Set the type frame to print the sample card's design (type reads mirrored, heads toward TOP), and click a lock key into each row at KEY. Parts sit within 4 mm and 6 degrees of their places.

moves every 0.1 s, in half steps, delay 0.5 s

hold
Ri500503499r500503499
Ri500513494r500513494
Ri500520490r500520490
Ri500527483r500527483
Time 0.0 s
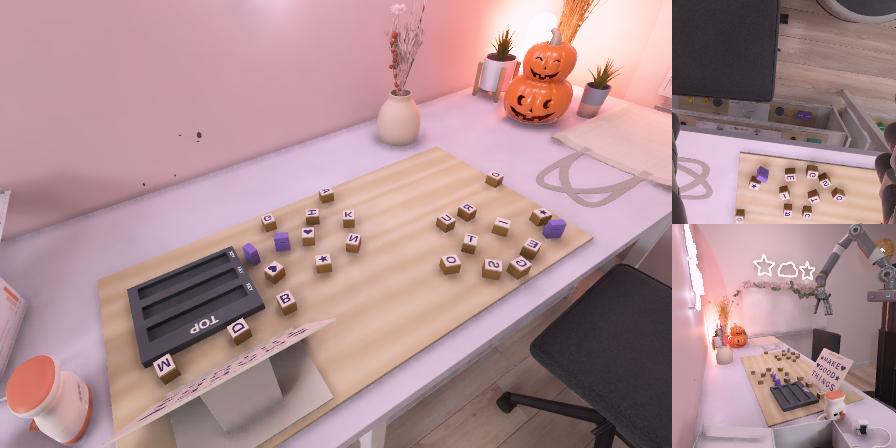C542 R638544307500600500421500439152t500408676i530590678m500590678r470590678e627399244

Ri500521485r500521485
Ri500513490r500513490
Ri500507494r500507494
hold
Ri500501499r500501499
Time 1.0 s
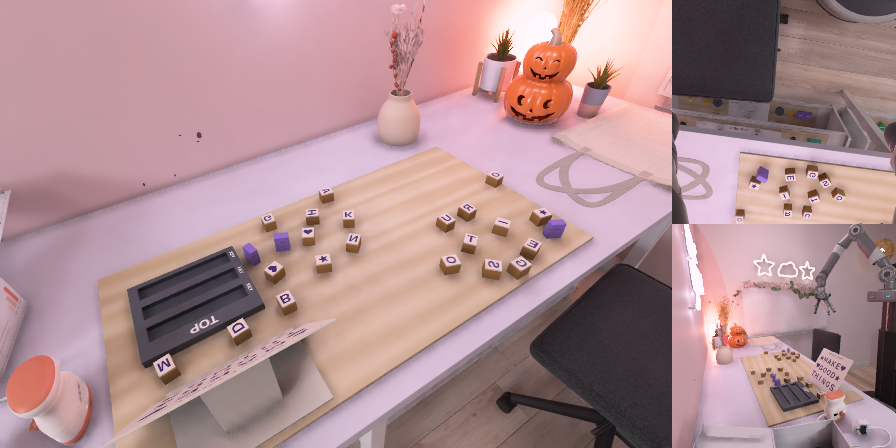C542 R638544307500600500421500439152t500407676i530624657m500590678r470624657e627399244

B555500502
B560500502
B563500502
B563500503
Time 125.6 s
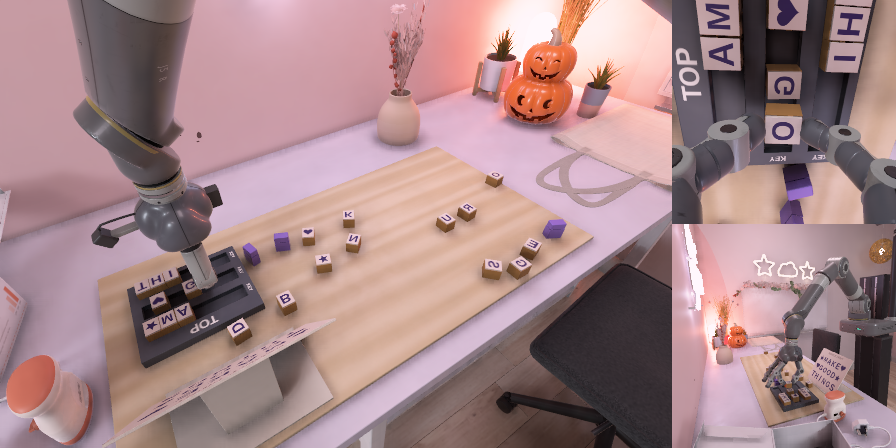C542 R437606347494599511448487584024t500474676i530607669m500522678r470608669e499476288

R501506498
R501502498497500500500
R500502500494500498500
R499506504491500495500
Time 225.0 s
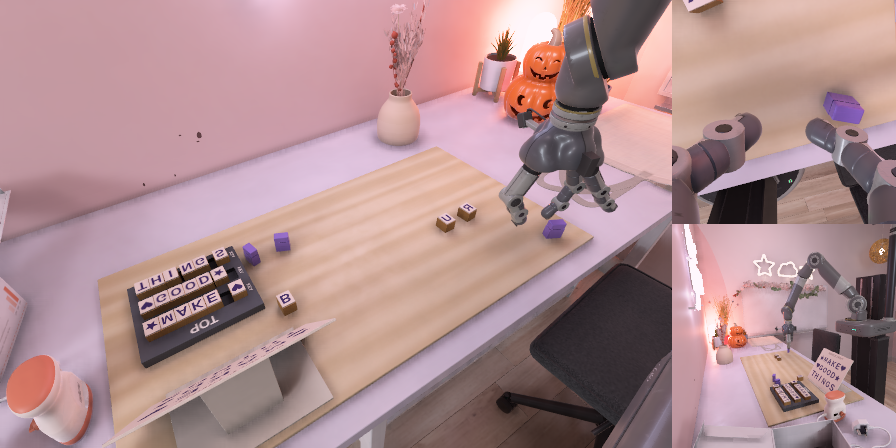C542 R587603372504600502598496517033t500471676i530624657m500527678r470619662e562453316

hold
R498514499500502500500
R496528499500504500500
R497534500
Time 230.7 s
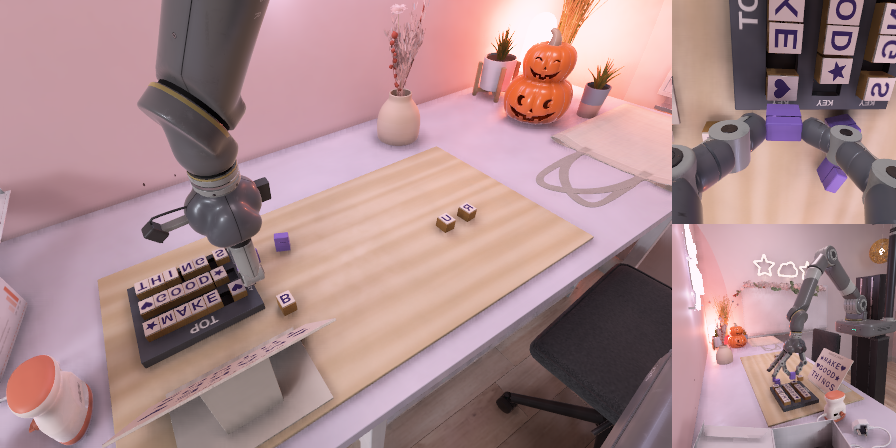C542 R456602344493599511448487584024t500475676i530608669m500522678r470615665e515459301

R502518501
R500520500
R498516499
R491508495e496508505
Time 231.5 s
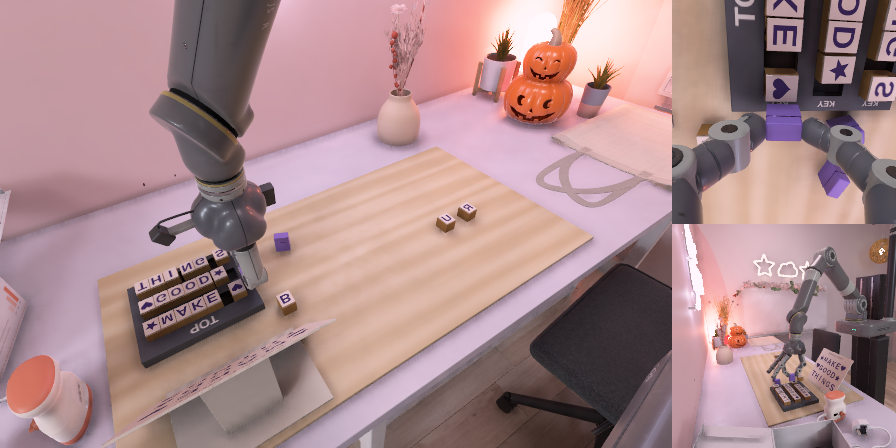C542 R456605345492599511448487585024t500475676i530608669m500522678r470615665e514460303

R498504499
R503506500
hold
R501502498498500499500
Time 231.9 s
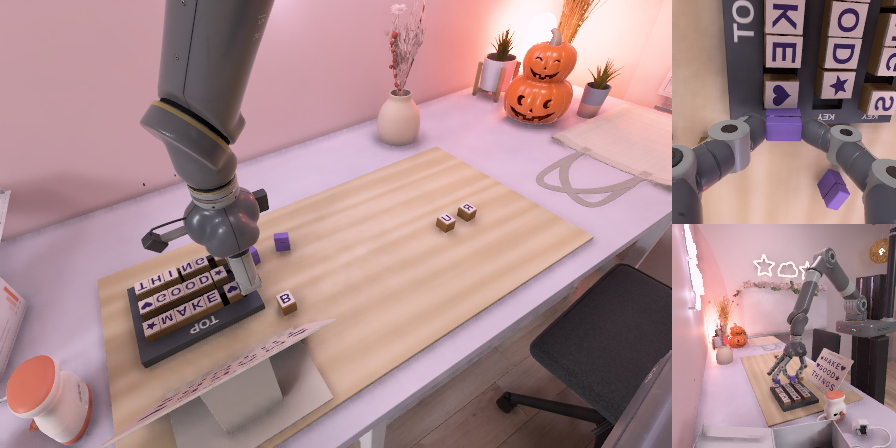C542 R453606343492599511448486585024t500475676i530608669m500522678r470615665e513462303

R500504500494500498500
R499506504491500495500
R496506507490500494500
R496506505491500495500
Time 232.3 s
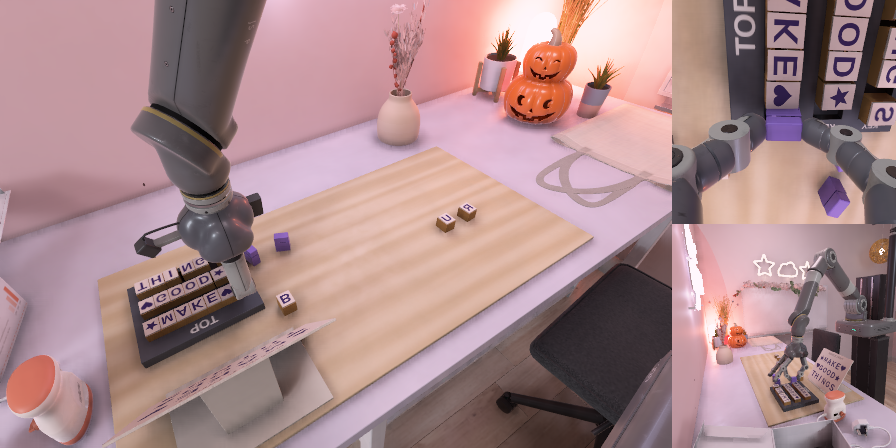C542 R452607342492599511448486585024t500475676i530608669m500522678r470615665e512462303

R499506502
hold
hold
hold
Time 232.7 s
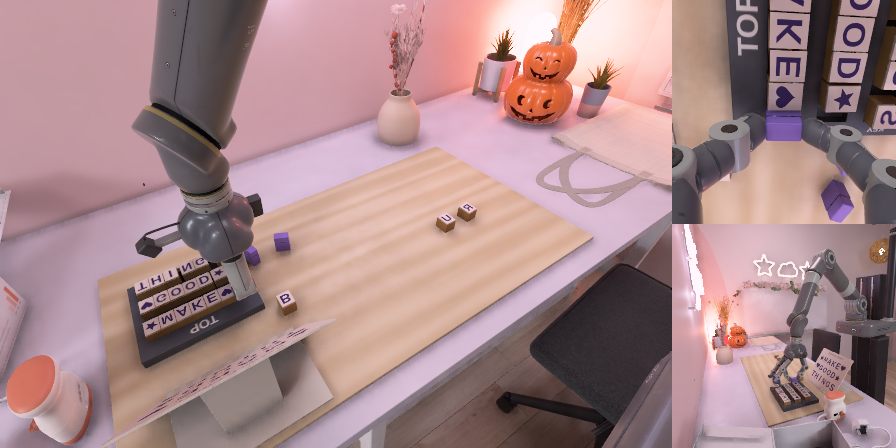C542 R452608343494600507448491585024t500475676i530608669m500522678r470615665e512464305

Rt500502499m500497499
R500500500t500501500m500499500
Rt500498500m500502500
Rt500497500m500503500
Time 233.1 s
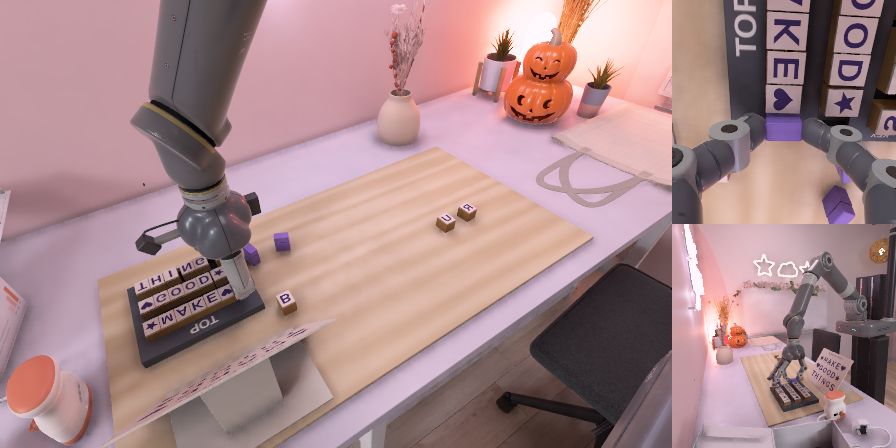C542 R451609343496600503448495585024t500475676i530608669m500522678r470615665e511467307

Rt500497500m500503500
Ri500501499r500501500
Ri500509494r500505496
Ri500512492r500507494
R500496500i500511492
R500490500i500508494r500505496
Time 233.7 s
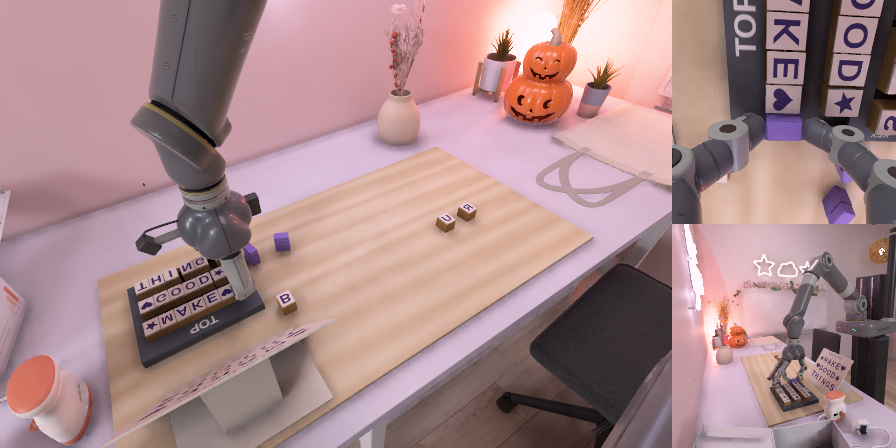C542 R451609343496600503448495585028t500473676i530608669m500525678r470615665e511467307

R500484500r500505496
R500478500i500503497
R504478495r500502498
R508484488498500499500i500501499r500502498
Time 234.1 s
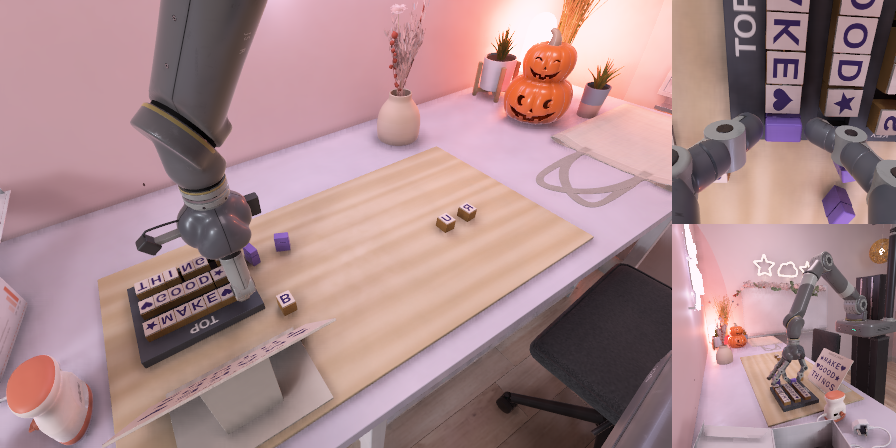C542 R451609343496600503448495585032t500472676i530616664m500526678r470619662e511467307

R511494481497502497500
R513500476497502495500r500503497
R511506478
R505510488
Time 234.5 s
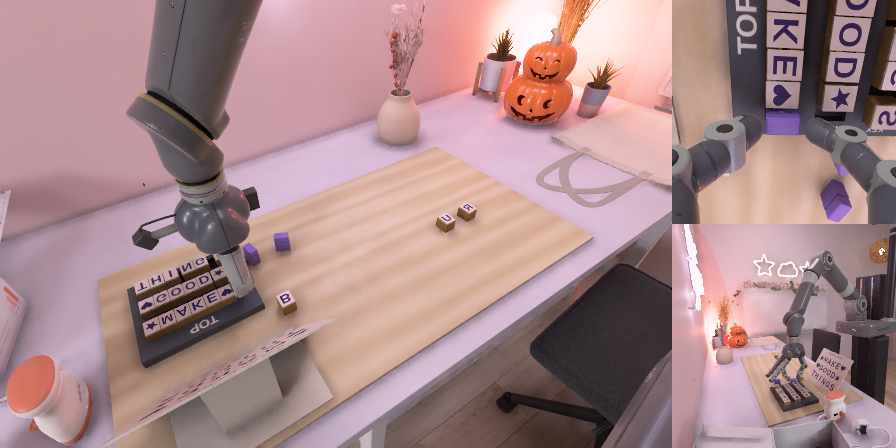C542 R451606343496600504448495585032t500471676i530623658m500526678r470623659e512465306

R500514500
R499518504
R499520502
Rm500504502
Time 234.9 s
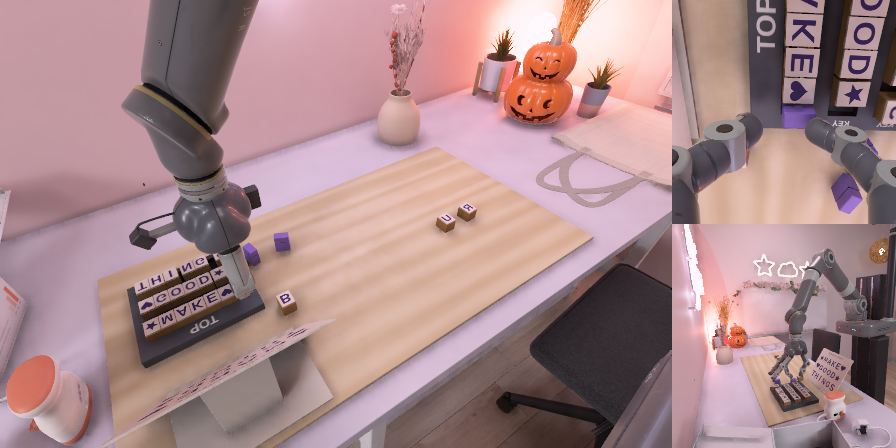C542 R454604339498600502449497586032t500471676i530624657m500526678r470622659e513462304

Rm500505503
Rm500507504
R503514497
Rm500508505
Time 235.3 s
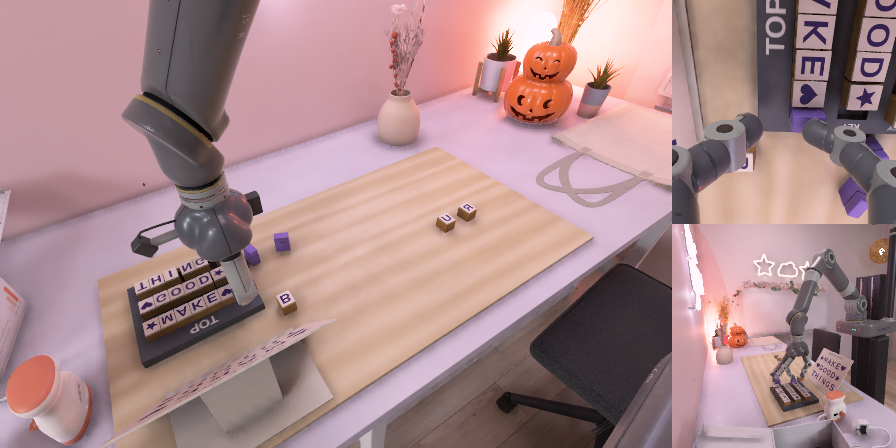C542 R454606338498600502449497586029t500471676i530624657m500523676r470622659e512463304

Rm500509505
R502504513497496497500t500499500m500510505
R501488538497490497500m500511505
R496482574498482499500m500512504
R495486600502474501500m500503500
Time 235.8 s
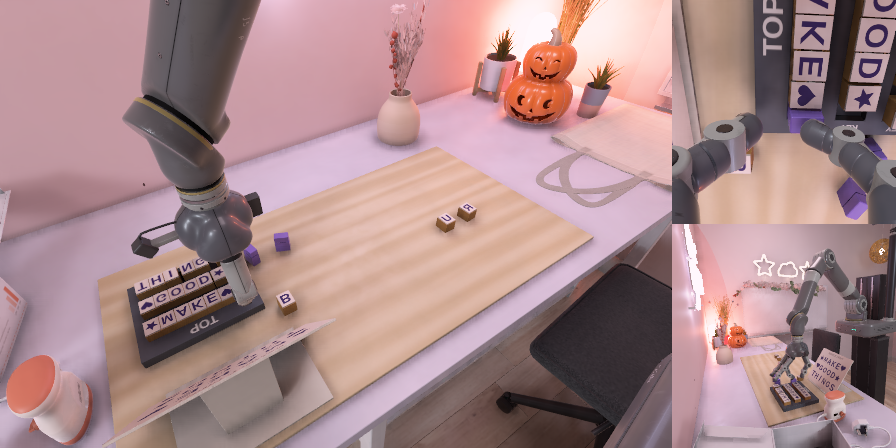C542 R454606339498600503449496586028t500471676i530624657m500523676r470622659e512463304

R495496600503474503500m500496498
R497500580502480501500m500494497
R498502548502490501500
R499500520502496501500
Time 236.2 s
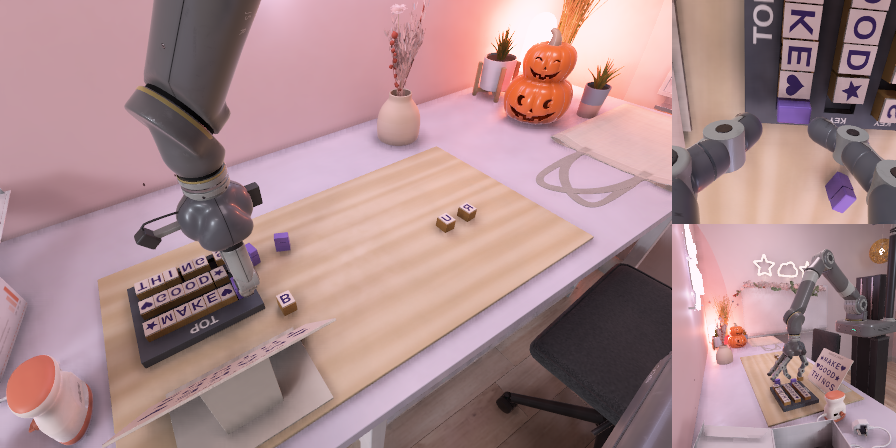C542 R454604344499600502444497583037t500471676i530624657m500531681r470622659e513464306

hold
hold
hold
R501516498
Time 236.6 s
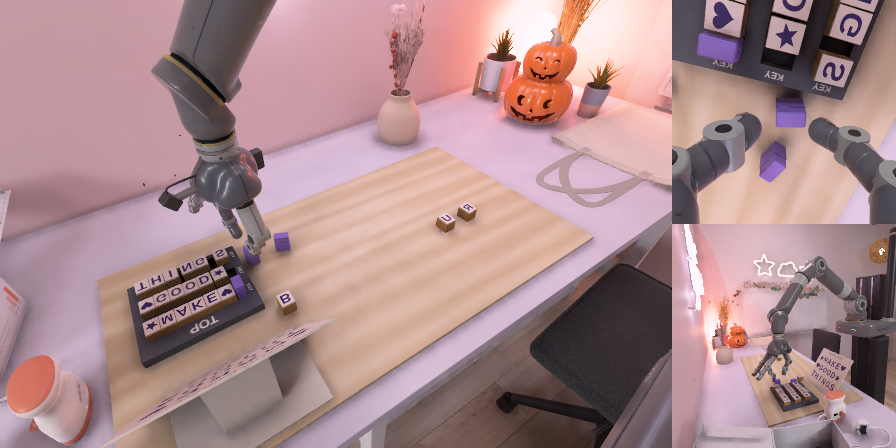C542 R453603363498600503431496572035t500471676i530624657m500529679r470622659e516471315

R501530498
R501534498
R500528500
R501522498
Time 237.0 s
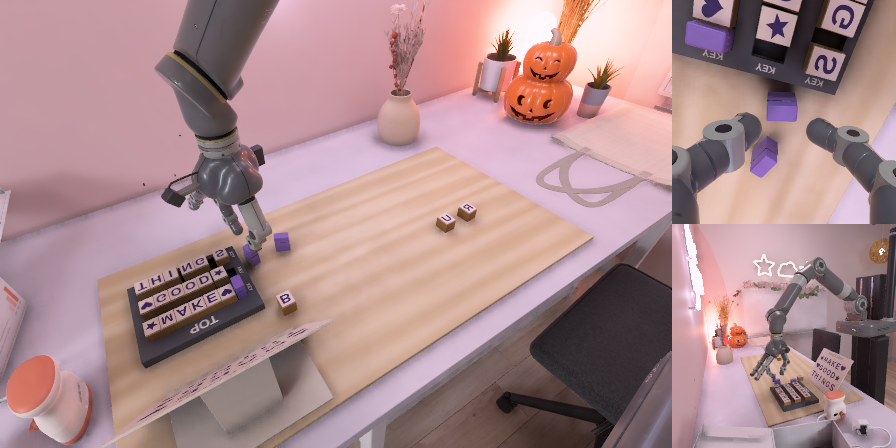C542 R452603364497600503430496571034t500471676i530624657m500528678r470622659e516472317

R500512500
hold
hold
R500500500t500505500m500496500r500503498
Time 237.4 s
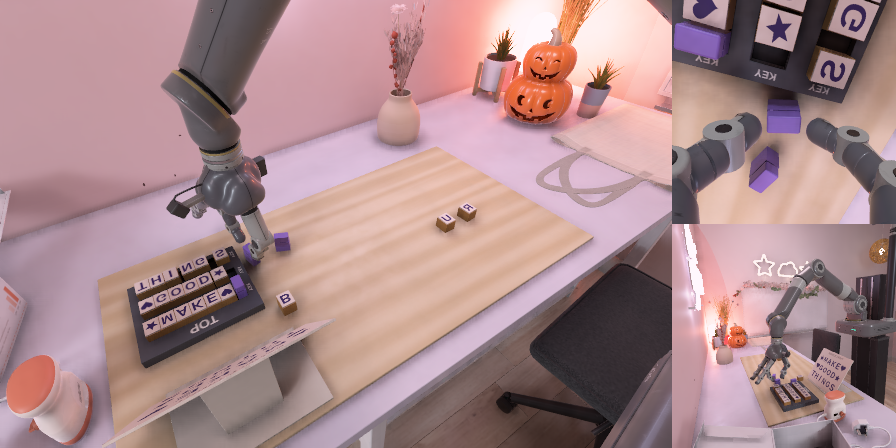C542 R453609364497600503430496571034t500471676i530624657m500528678r470622659e515474318

Rt500506500m500495500
Rt500506500m500495500
Rt500505500m500495500
Rt500502499m500497499
Rt500503498i500494505m500495498r500494505
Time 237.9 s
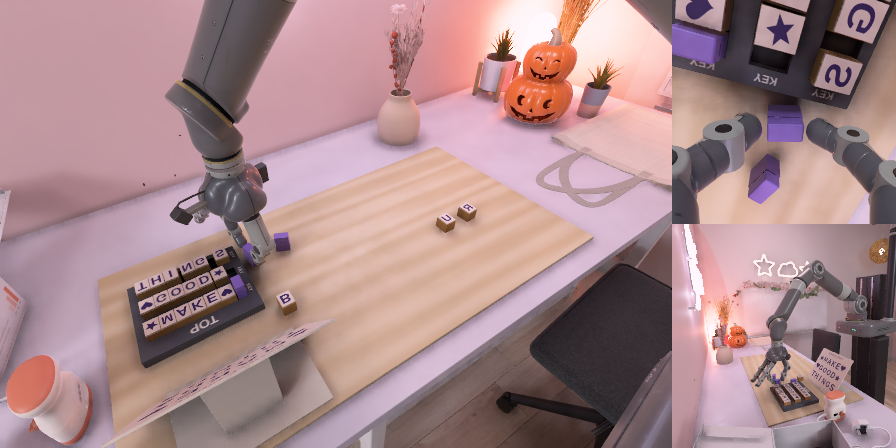C542 R453611364497600503430496571034t500471676i530624657m500528678r470622659e514476318

Ri500493506r500493506
Rt500505498i500492506m500493498r500492506
Rt500505499i500492506r500492506
Ri500492506r500492505
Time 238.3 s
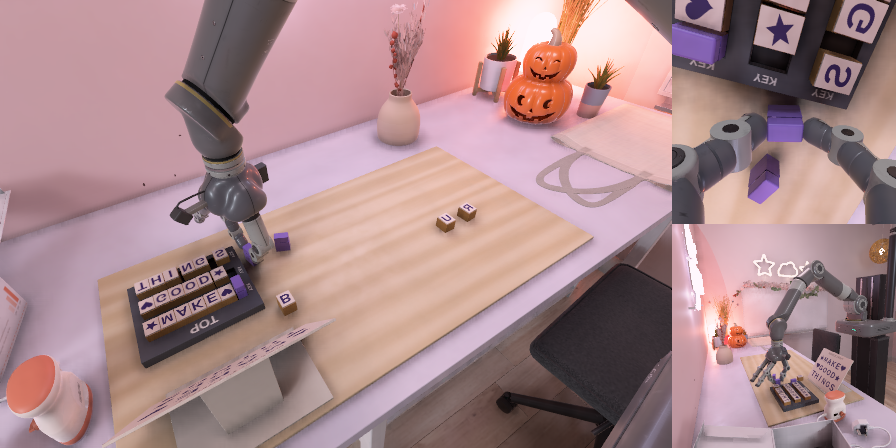C542 R453611364497600503430496571025t500476677i530624657m500524679r470624657e514476318

Ri500493505r500494504
R500496500i500495503r500495504
R500468500
R497440500502502501500
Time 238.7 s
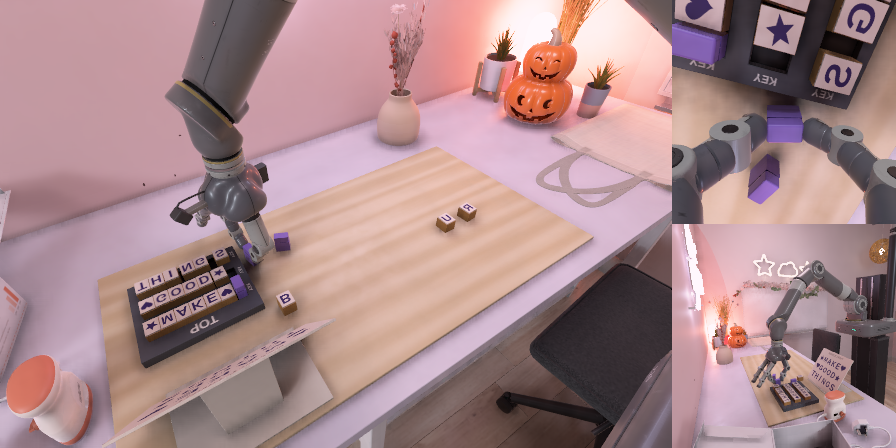C542 R453611364497600503430496571024t500476676i530618663m500523678r470618662e514476318

R475430502506520505500
R455446503509536508500
R456488502509530505500
R475524502506518502500
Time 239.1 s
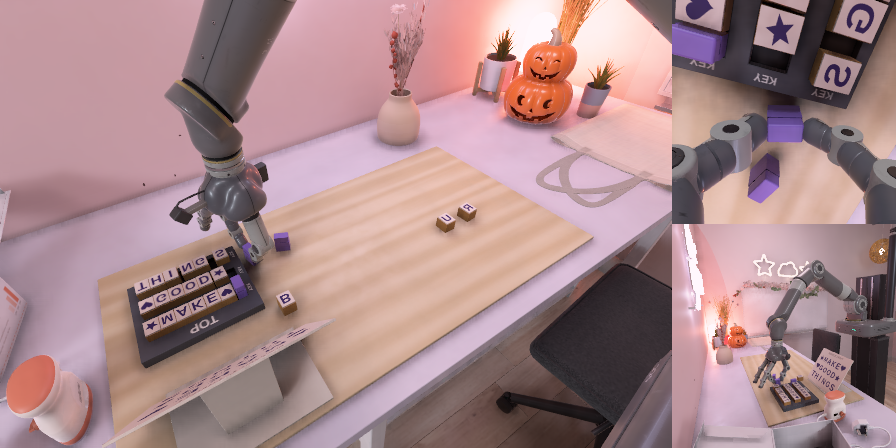C542 R453610364497600503430496571024t500476676i530608669m500523678r470610668e514476318

R490526502503508503500
hold
hold
R500500500
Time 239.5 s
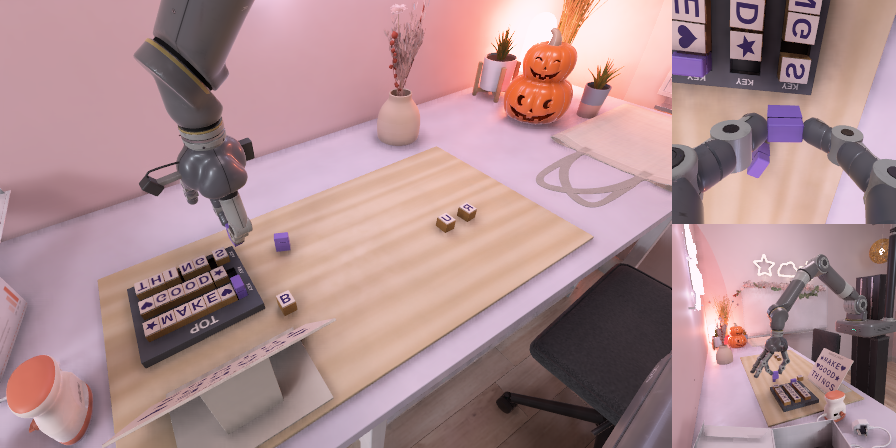C542 R446598365494599509444489582024t500476676i530608669m500523678r470608670e514469312

hold
R500502500
R500502500
hold
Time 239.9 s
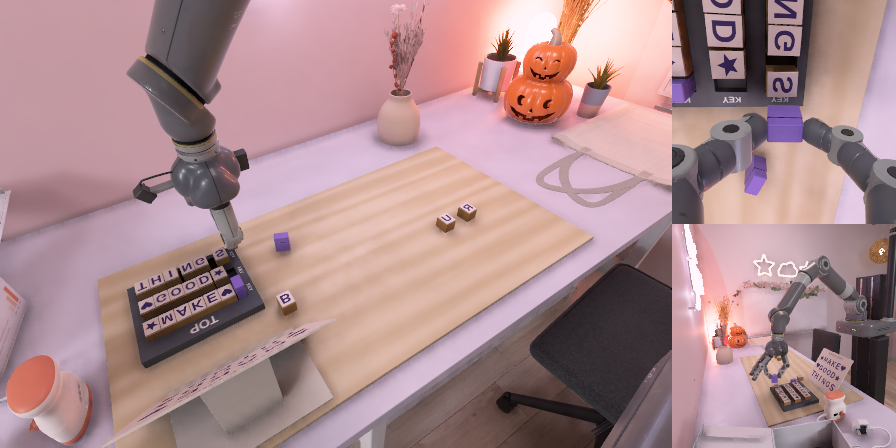C542 R444602365493599511448487585024t500476676i530608669m500523678r470608670e510471311

hold
hold
R500508500
R501518498500500503500
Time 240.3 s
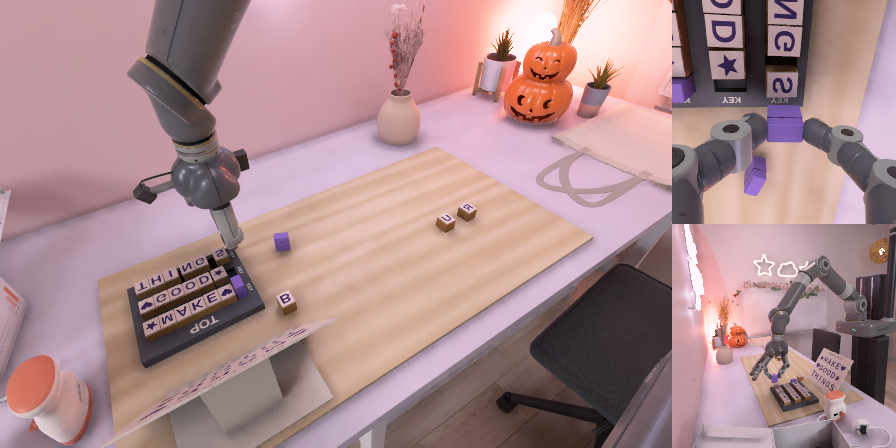C542 R444602365493599511448487585024t500476676i530608669m500523678r470608670e510471311

R501520498
R500514500
R491508495e496506505
R482502490e493506499
R479500487e490504494
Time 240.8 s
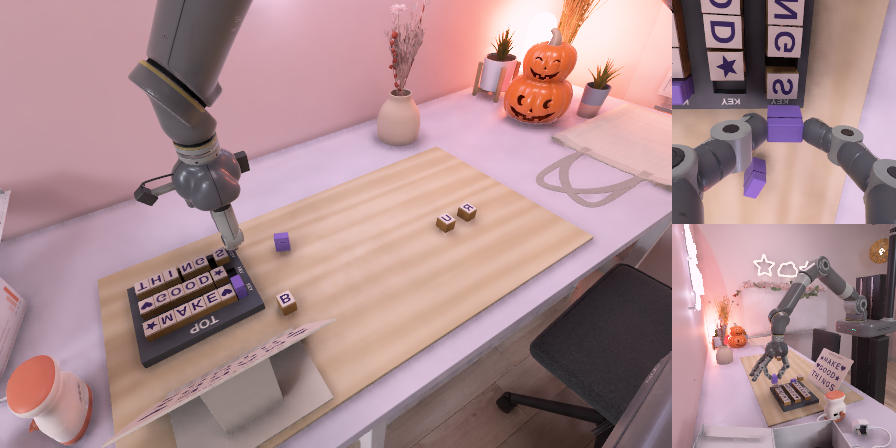C542 R444604365493599511448487585024t500476676i530608669m500523678r470608670e510472312

R481500489e488504492
R488502492e493504496
R497504497e497504500
R503504500e500502503
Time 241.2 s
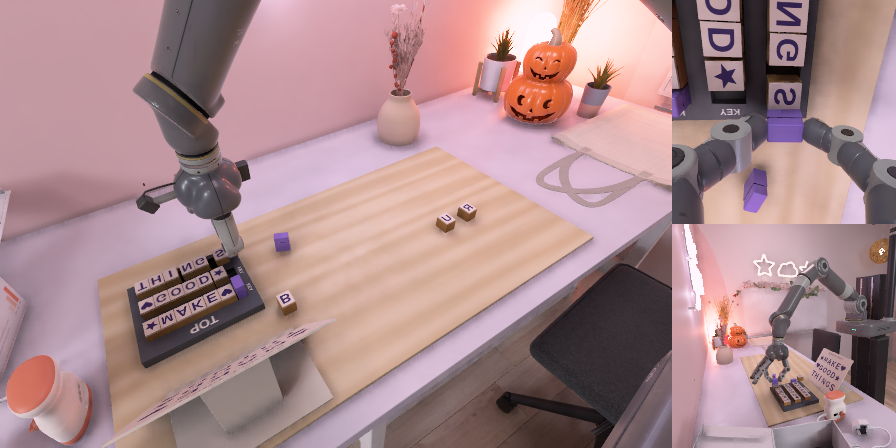C542 R443606364492599511448486585024t500476676i530608669m500523678r470608670e510473313

R503504500
R501504498498500499500
R500502500495500496500
R499504504491500495500
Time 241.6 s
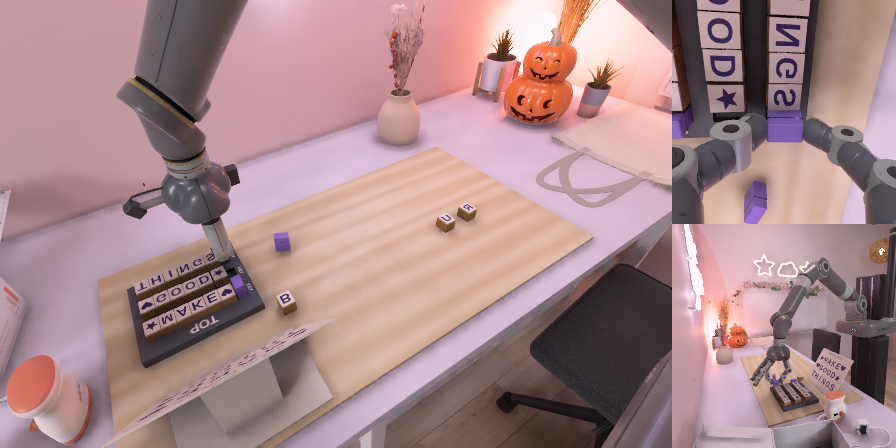C542 R439607362492599511448486585024t500476676i530608669m500523678r470608670e507474312

R496508507490502494500
R498508506493500496500
R497504500496500499500
R500502500
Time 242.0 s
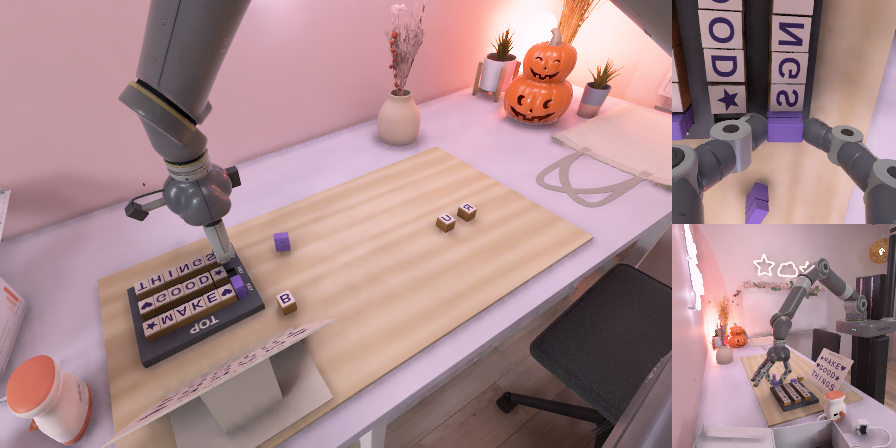C542 R440607362493599510448488585024t500476676i530608669m500523678r470608670e507475312

R500502500500500500500
R500500500
hold
hold
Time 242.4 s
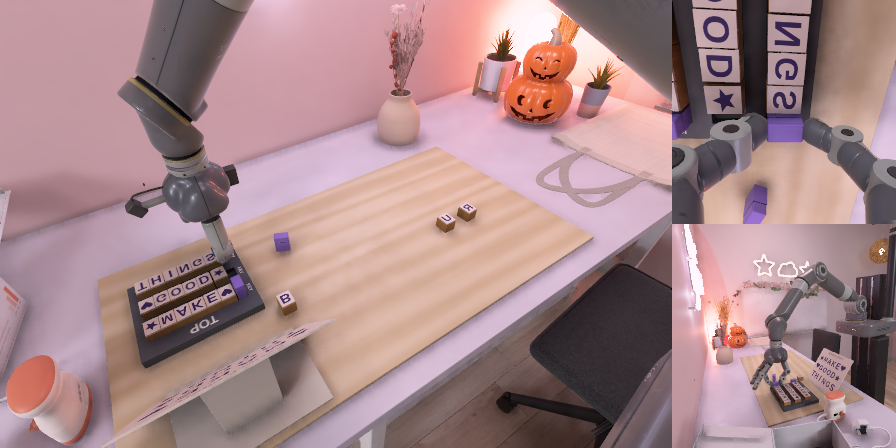C542 R439609363497600504448494585024t500476676i530608669m500523678r470608670e506480315

hold
hold
R500498500
hold
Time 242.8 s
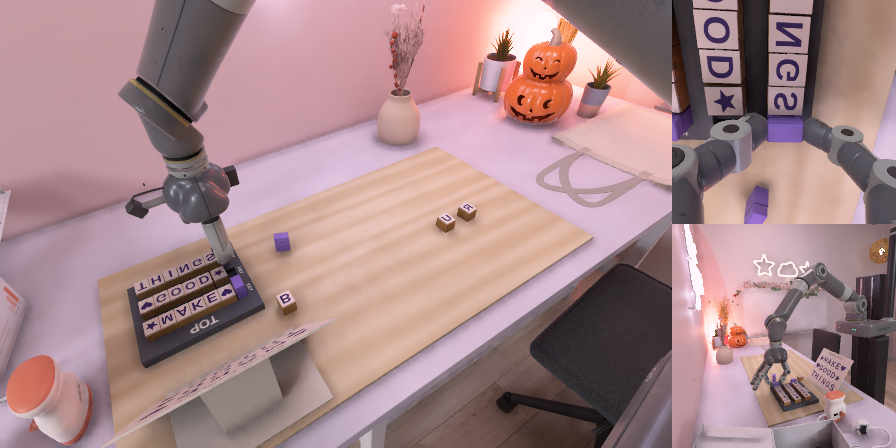C542 R439609363497600504448495586024t500476676i530608669m500523678r470608670e506480315

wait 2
Rt500502499m500497499
Rt500501500m500499500
Rt500498500m500501500
Rt500497500m500503500
Rt500497500
Rm500502500
Rt500498500i500501499m500501500r500501499
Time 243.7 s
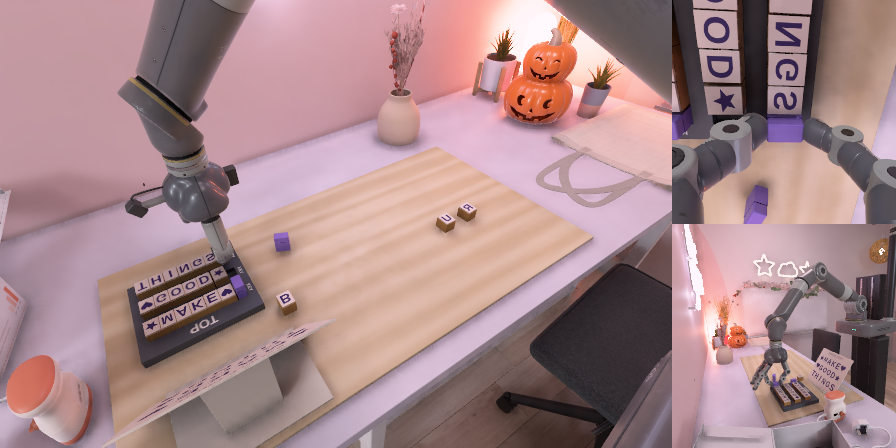C542 R439609363497600504448495586025t500476676i530608669m500524678r470608670e506480315

Rt500498500m500499500
R501496498t500497500m500499500
R501490498
R500484500
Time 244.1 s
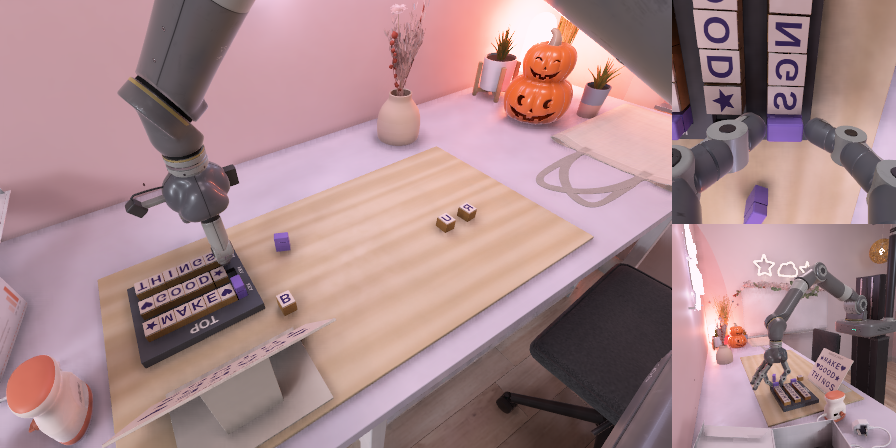C542 R439609363497600504448495586030t500473676i530608669m500527678r470608670e506480315

R500478500t500499500i500505497r500505497
R501480496i500509494r500510493
R508486488498500499500t500501500i500510493r500511491
R511494481497498497500i500510493r500509493
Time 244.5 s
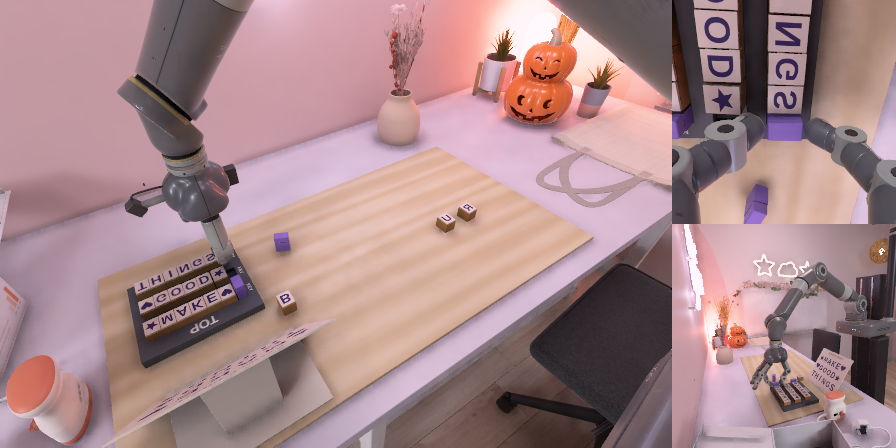C542 R439608363497600504448495586031t500472676i530609668m500526678r470609669e506480315

R514500478495498496500i500507494r500507495
R511504481495500496500i500504496r500504497
R505510491i500502498
R500514500r500501499
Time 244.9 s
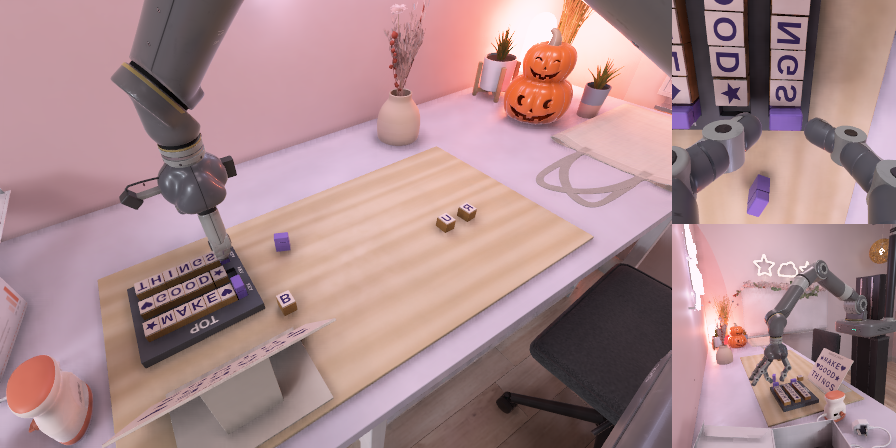C542 R439605362497600504448495586032t500471676i530613666m500526678r470614666e507477314

R499518504i500501499
R500518500m500502501
R501518498m500504502
Rm500506503
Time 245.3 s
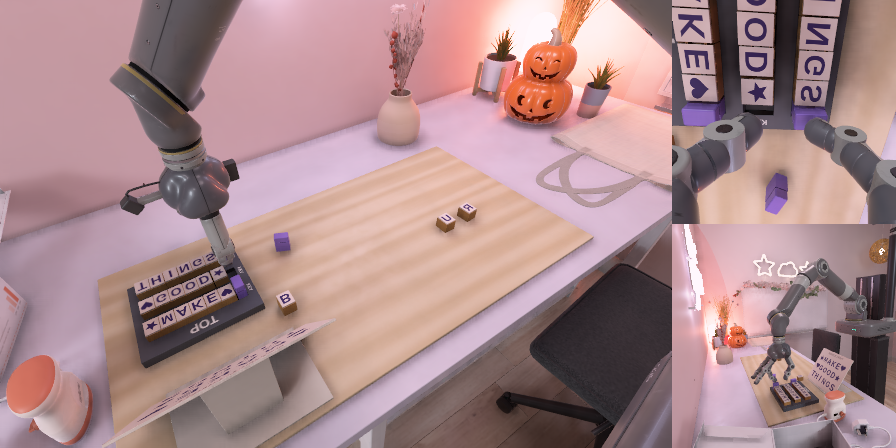C542 R442604358499600501448498585031t500471676i530623658m500526678r470624658e508475313

Rm500508503r500502498
Rm500508504
Rm500509504
hold
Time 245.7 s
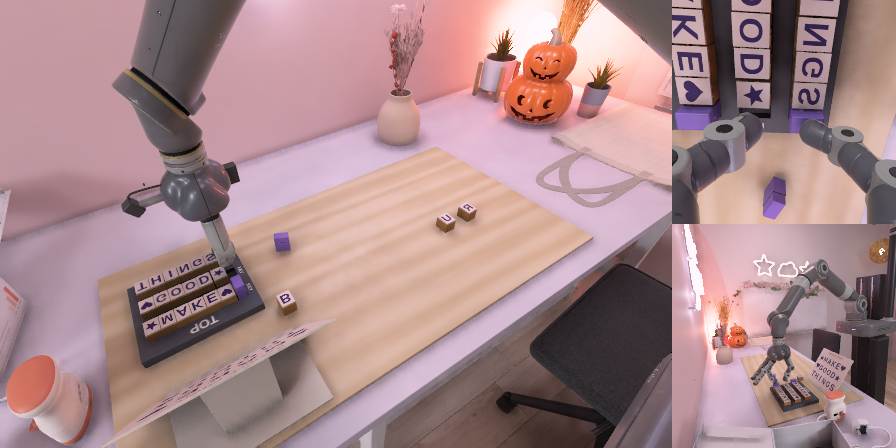C542 R442606358498600502448497585027t500471676i530624657m500522676r470623658e507476313

R509506502497502497500t500505500m500501503r500502498
R523492510497508497500m500499502
R547484525497522497500m500498501
R569484539496536499500t500505499i500499502m500493498r500501499
R578490544494544498500t500510497i500496504m500486495r500498502
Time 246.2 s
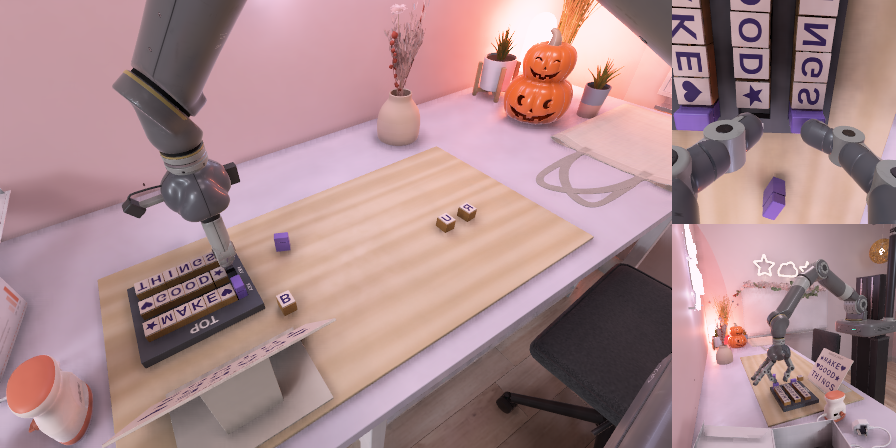C542 R442606358498600502448497585028t500471676i530624657m500523676r470623659e507477313

R577498543493544499500t500500501i500501500m500500501r500504496
R563498537496534499500t500497501i500501499m500505502r500504496
R550500528498520499500r500505496
R529502515498510499500r500505496
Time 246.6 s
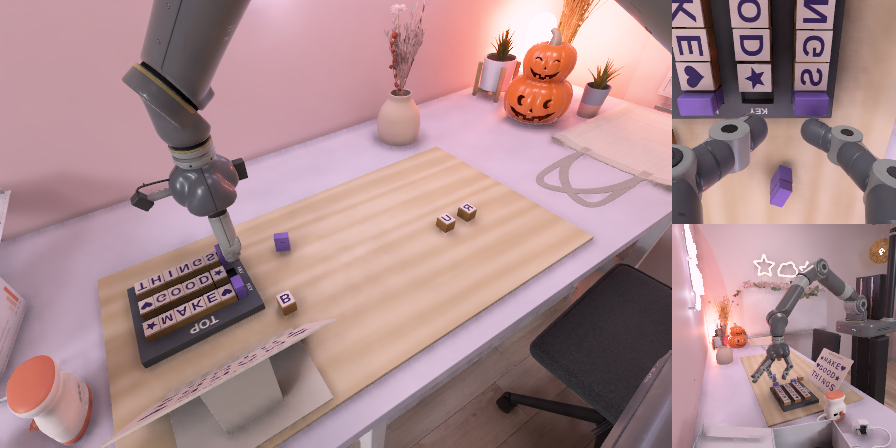C542 R447604361500600501455499589024t500476676i530624657m500523678r470622659e510474314

Rt500499500r500503497
hold
R500500500500500500500r500501499
Rr500503497
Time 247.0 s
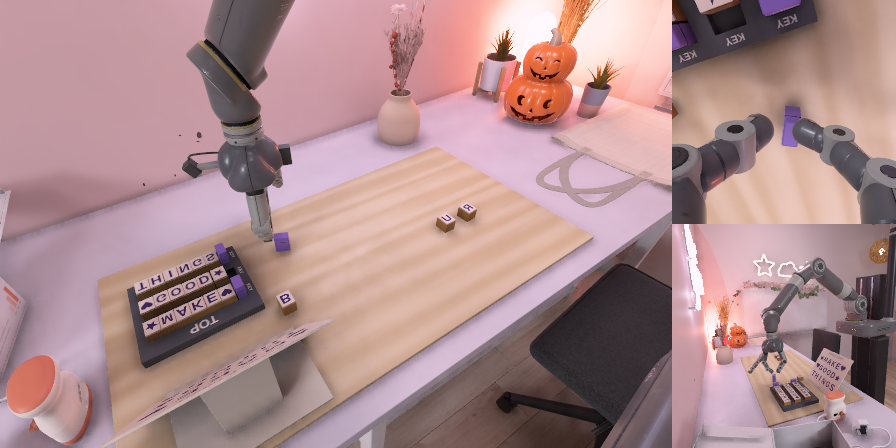C542 R463603370500600497484503599016t500479676i530624658m500519677r470621660e517472317

R500508500
R500522500
R500530500
R500530500
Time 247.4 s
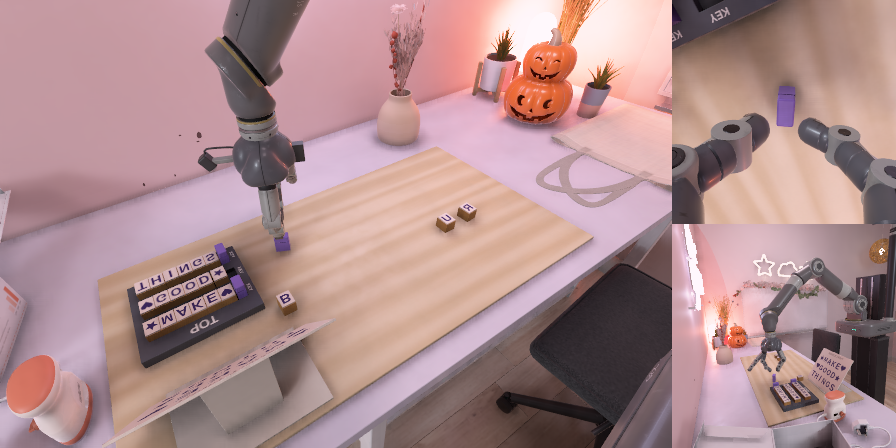C542 R466603372501600497488503599021t500477676i530624657m500521678r470623659e518472318

R500526500
R500516500
R500508500
hold
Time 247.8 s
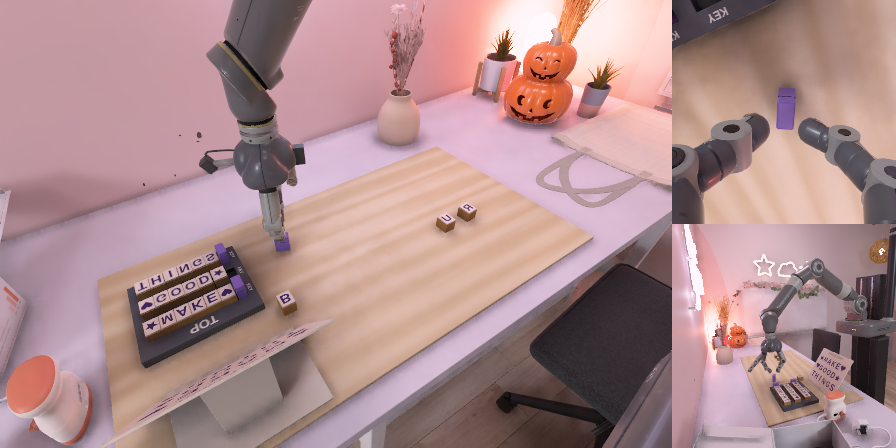C542 R466605372500600497489503599021t500477676i530624657m500521678r470622659e518473319

hold
Rt500504500m500496500r500502498
Rt500505500m500495500
Rt500505500m500495500
